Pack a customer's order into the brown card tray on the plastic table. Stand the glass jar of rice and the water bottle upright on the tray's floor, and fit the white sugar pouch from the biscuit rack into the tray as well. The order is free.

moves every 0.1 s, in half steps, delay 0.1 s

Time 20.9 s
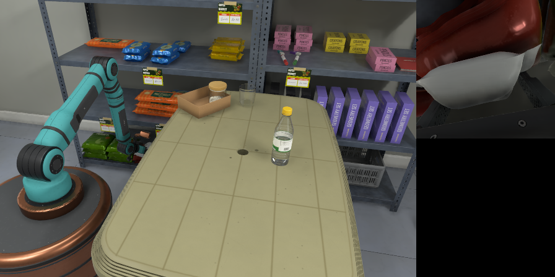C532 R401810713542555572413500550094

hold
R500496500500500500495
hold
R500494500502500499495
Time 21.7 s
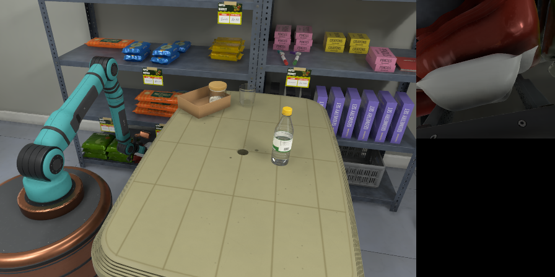C532 R401810713542555572413500550078

hold
R499496498500500500495
hold
R502494499500500500495
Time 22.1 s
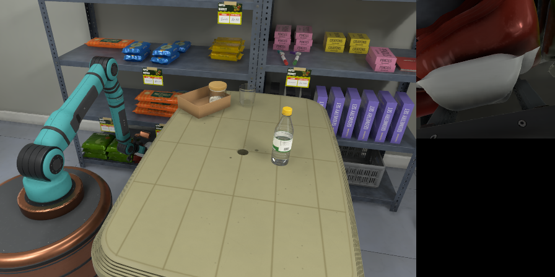C532 R401810713542555572413500550070

R500494500
R500494500502500499495
hold
R499496498500500500495
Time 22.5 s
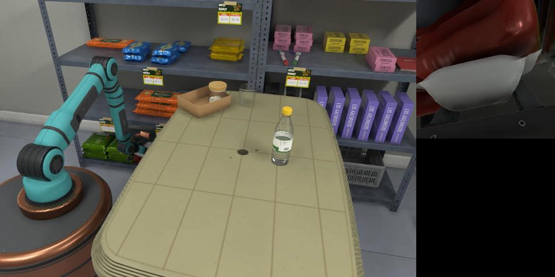C532 R401810713542555572413501550064

hold
R500496500501500502495
hold
R500496500502500499495
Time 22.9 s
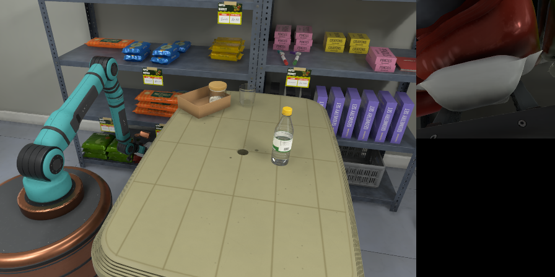C532 R401810713542555572413500550060

hold
R499496498500500500495
hold
hold
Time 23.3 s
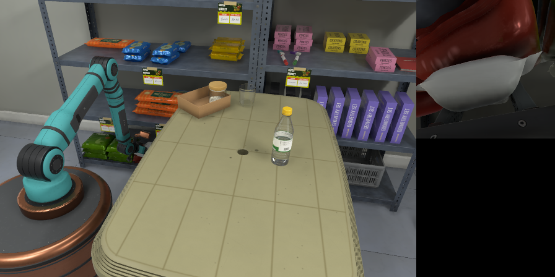C532 R401810713542555572413500550056

hold
R500494500502500499495
hold
hold
R499496498500500500500
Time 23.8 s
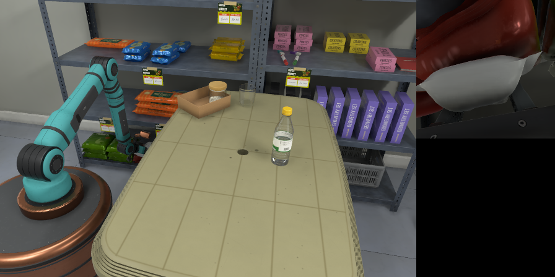C532 R401810713542554573413500550055

R500496497500500500495
hold
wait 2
R500494500500500500495
hold
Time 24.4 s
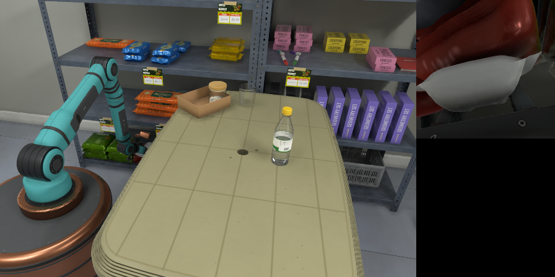C532 R401810713542555572413500550053

R500496500500500500504
hold
R500496500500500500504
R499494498
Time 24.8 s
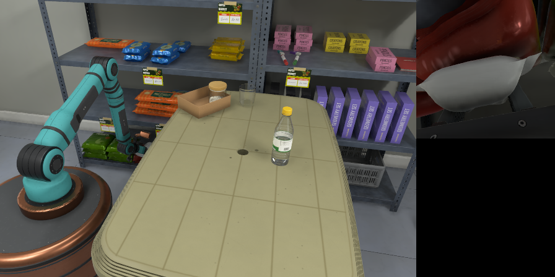C532 R401810713542555572413500550050

R494482490502500499504
R486468475
R472458453
R459454432
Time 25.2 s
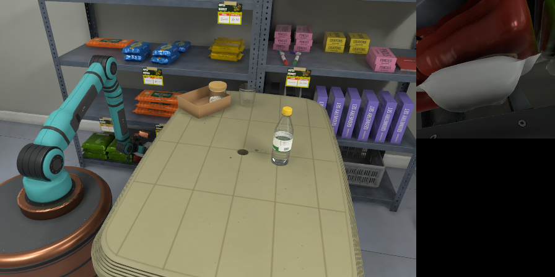C532 R399806709542554573413500550049

R450456413498498501504
R451452405
R455438401494492502500
R460420397490488504500
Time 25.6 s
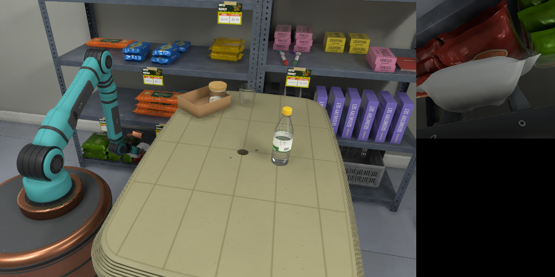C532 R391799693541555573413500549048

R467404393485482508500
R472394392484480509500
R477388395481480509504
R484382400483482507500
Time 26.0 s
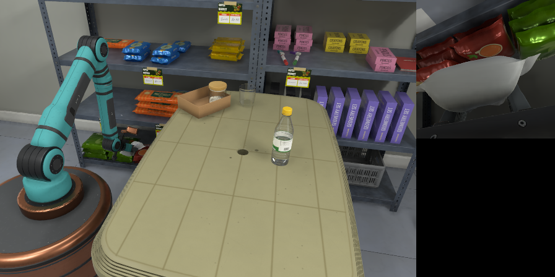C532 R386782675530564571408501539047

R496370408484488506500
R511362419487492506500
R528350435491500505500
R544344450494504502500
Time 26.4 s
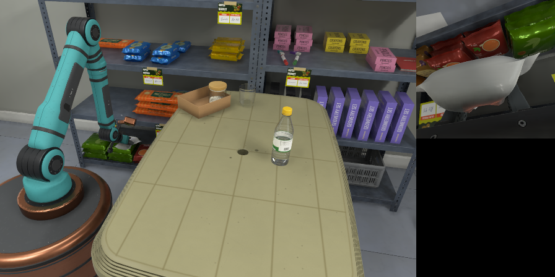C532 R386759660524570567406500533046

R556340461496510501500
R560338466497512500500
R563338469498514501500
R564338470500514500500
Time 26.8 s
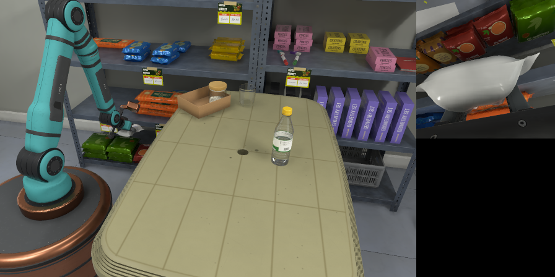C532 R396732654527572564408500539046

R564338470499514498500
R563340469499514498504
R563340469497514500500
R563340469498514501500
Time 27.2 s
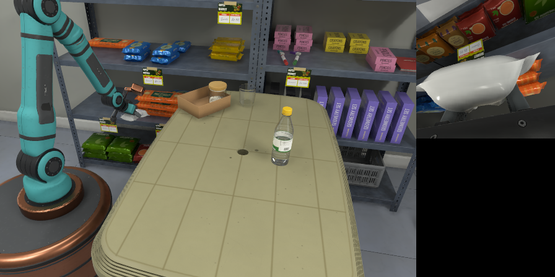C532 R407704649532573561411500546045

R561338470498512501500
R561338470500512500500
R564338467499512498500
R564340467500514500500
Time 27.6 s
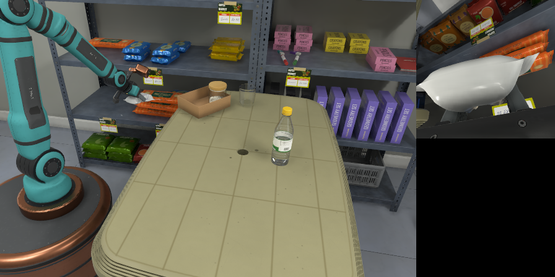C532 R418677644536573558415500553045

R566344466500516503500
R564352467501520504500
R560372471504524507500
R555394475505530512500
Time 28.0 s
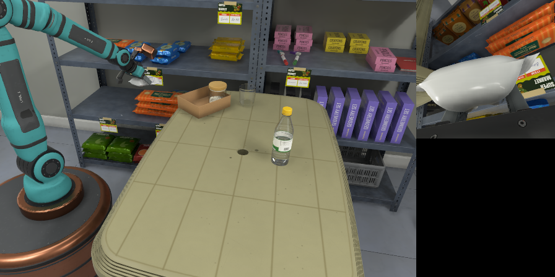C532 R429651638540574554421497562045

R551424479508534515500
R549444480508536515500
R549464480505536514500
R552474478503538513500
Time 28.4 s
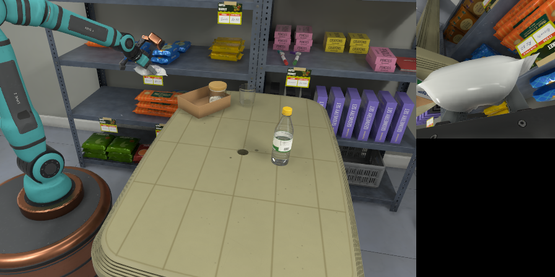C532 R438640635543576548437487576045

R555486475501540513500
R557492471499544511500
R562498464497548508500
R568500456494550505500
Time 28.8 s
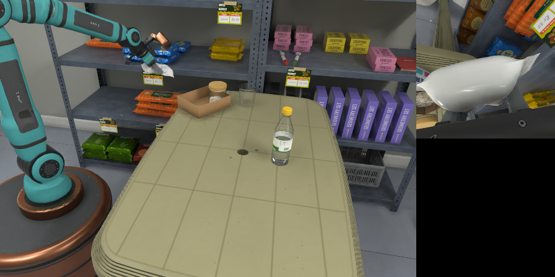C532 R448639631548580537459483590045

R573502447491554502500
R578500440489556499500
R581498432486560496500
R584492423483562493504
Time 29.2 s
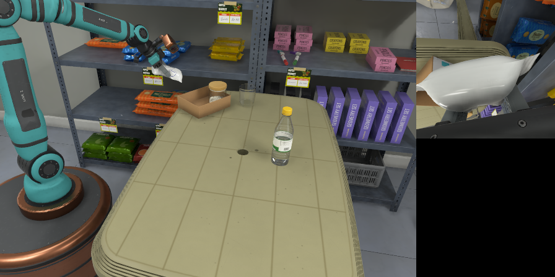C532 R461640621556582515491488599045

R583488419482562492500
R580484419482562489500
R574484424484558490500
R568486432488556492500
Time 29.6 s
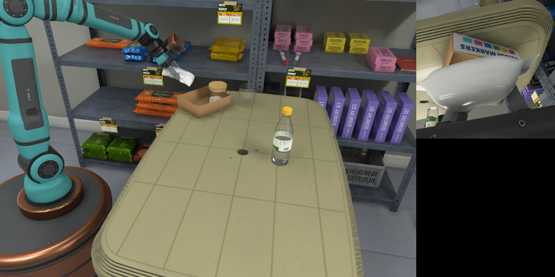C532 R476638607560579486528497596044

R562488443492552497500
R557494450496552498500
R553498454497550500500
R551500455498550501500
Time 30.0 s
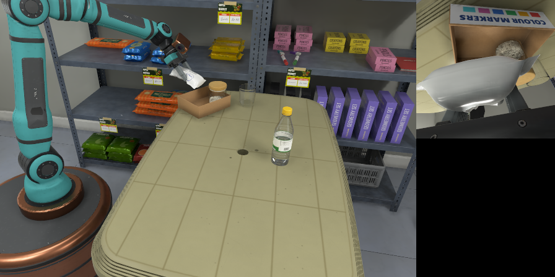C532 R486637598553577465556499583044

R548500461498544501500
R542498466498538501500
R526498478498526501500
R511496488
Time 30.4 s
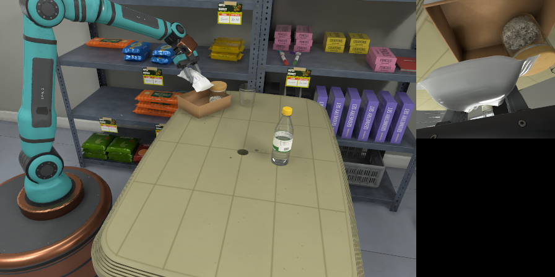C532 R494637592542578453574500567044

hold
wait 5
R499498498
hold
hold
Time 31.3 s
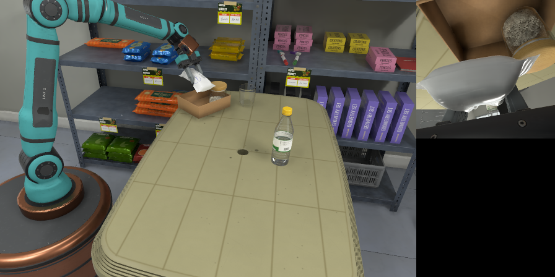C532 R494637591541578452575500566044

hold
hold
hold
hold
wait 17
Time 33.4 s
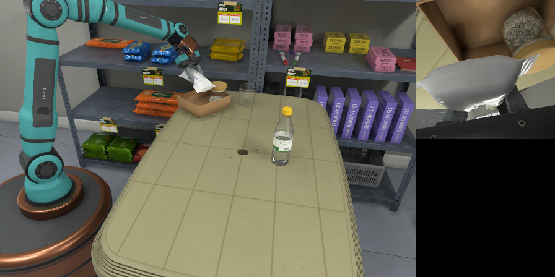C532 R494637591541578452575500566043

hold
hold
hold
hold
hold
hold
R499496498500500500504
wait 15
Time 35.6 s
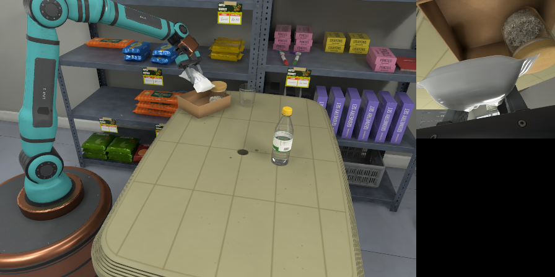C532 R495637591541578452575500566043

hold
hold
hold
hold
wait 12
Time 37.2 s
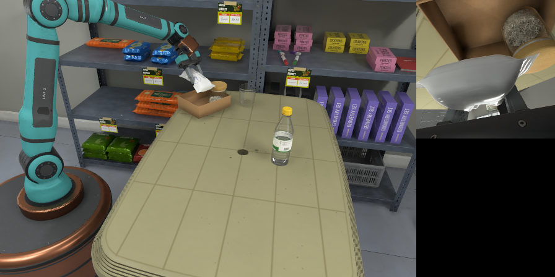C532 R495637591541578452575500566043

hold
hold
hold
hold
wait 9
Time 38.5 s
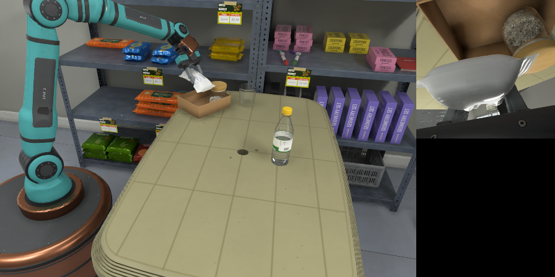C532 R495637591541578452575500566043

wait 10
R499500498
R499518498
R500540497
R500560497
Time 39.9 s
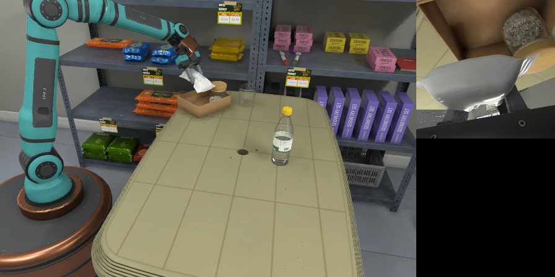C532 R494639591541578452575500566043

R502570496
R499574496
R499574498
R497564500
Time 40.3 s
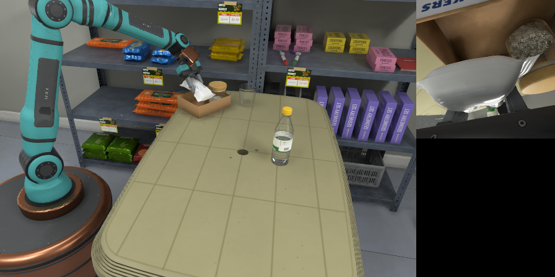C532 R495652591541578452576500566043

R497554500
R499544498
R497540497
R499538498500500500504
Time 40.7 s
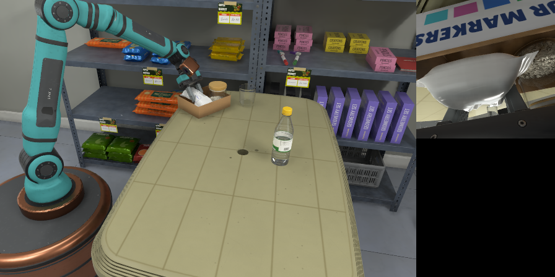C532 R495662591542577452575500566042

R499536498
R499526498
hold
hold
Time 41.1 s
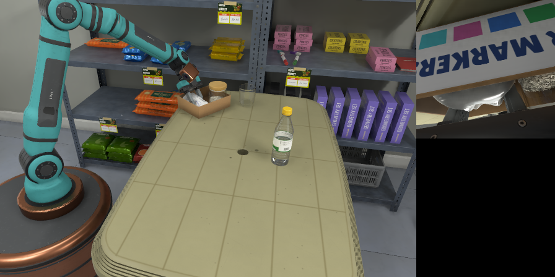C532 R495668591542577452575500566041

hold
hold
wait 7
R499496498501500502534
R499498498
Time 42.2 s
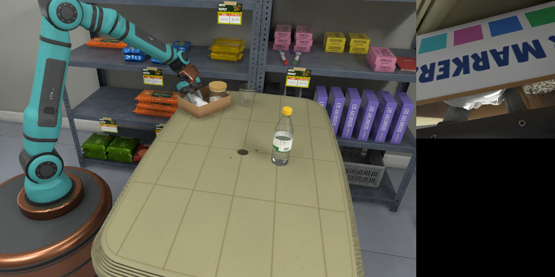C532 R495668591542577452576500566041

hold
hold
R499498498502500499503
R497488500
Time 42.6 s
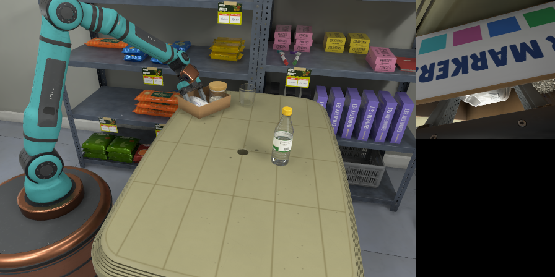C532 R495668591541578452576500566078

R495472504
R491452511
R485440516
R476426524
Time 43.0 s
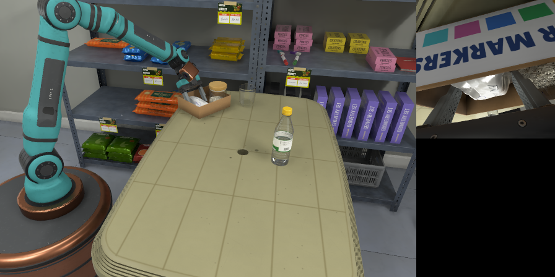C532 R494663592541578453575500566078

R467412532500500500503
R463400540
R465396544
R473404542
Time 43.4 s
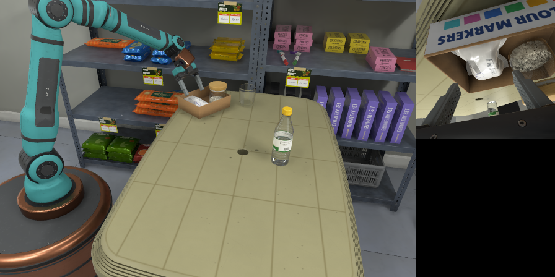C532 R488648598541578453576500566081

R479420537
R486448523
R492472512
hold
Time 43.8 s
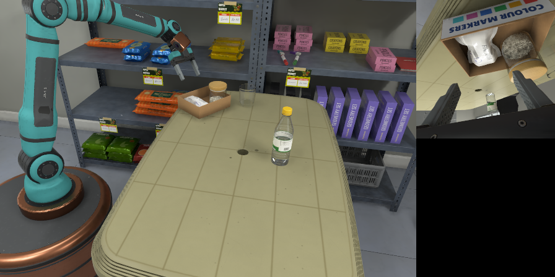C532 R485635604541578453575500566081

R500496497
hold
hold
hold
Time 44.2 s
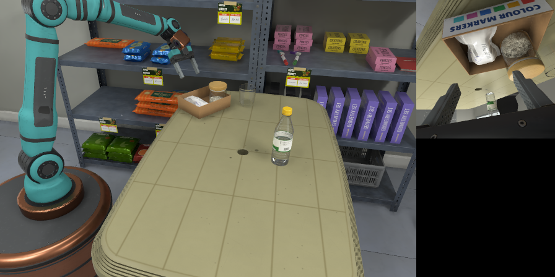C532 R485635604541578453575500566081

R513492478500496500500
R528488454500492500500
R551480418500486500500
R565476395500480500500
R577472376499478498500
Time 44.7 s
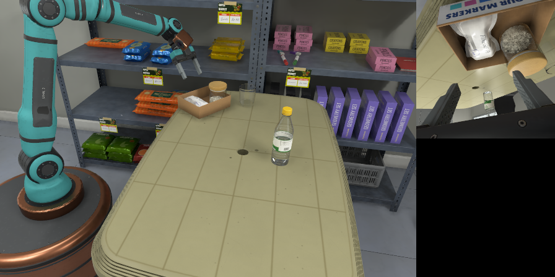C532 R491633595544578455572500570081

R584470365500476497500
R588466361500474497500
R588466358500474497497
R588466358499474498500
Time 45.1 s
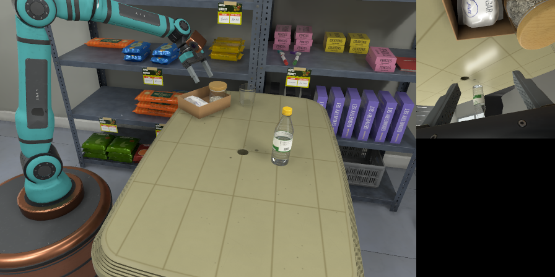C532 R506628572550578462561500580081

R588468358499474498500
R590468357499474498500
R588466358500474497500
R588466358499474496500
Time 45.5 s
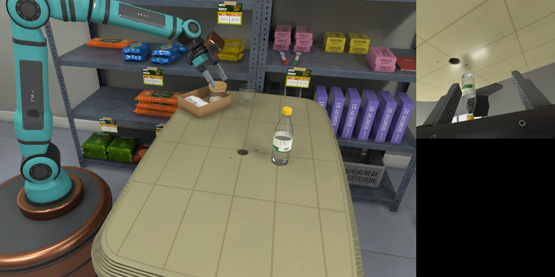C532 R521623548555578470547500588078

R588466361499474496500
R590468360497474497500
R590466360499474498500
R588466358500474497500
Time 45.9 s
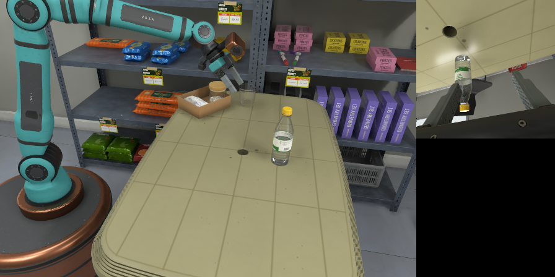C532 R537618524560577479533500595078

R585466361500476497500
R581468371500478497500
R571472384499480498500
R557476407499482498500
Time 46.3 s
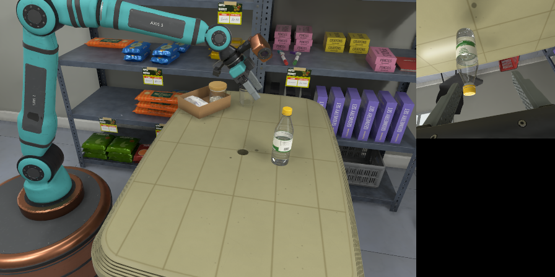C532 R552613500562577489518500598078

R541480429499486496500
R524486460
hold
hold
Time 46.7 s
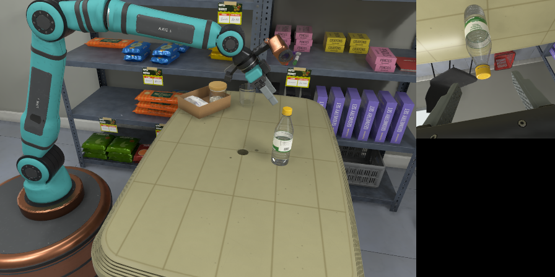C532 R560610488564577493511500599078

hold
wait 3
R496496501
hold
hold
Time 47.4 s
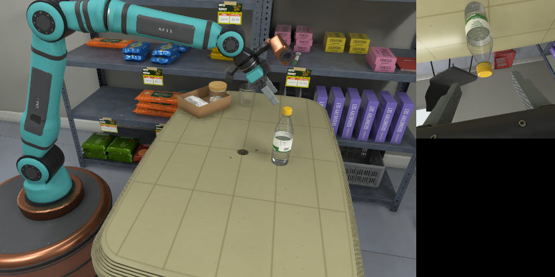C532 R560610488564576493511500599078

R509514498
R523530493500500500494
R536546492
R539548493500500500494
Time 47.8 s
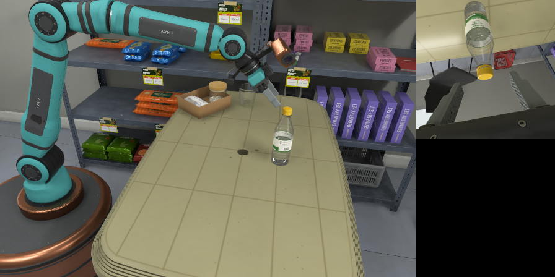C532 R563615487564576493511500599072

R537544494500500500500
R536542495500500500494
R534540497
R530534498
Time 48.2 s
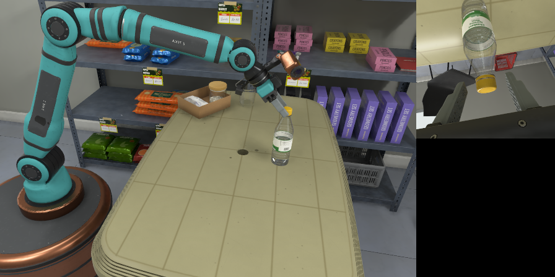C532 R570623486564577493511500599060

R517522498
R507508499
hold
R497496500500500500491
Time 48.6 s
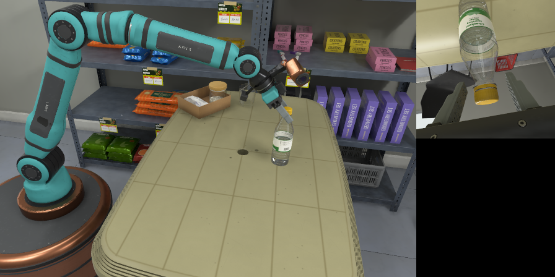C532 R573626486564577493511500599060

hold
hold
R498496501500500500491
hold
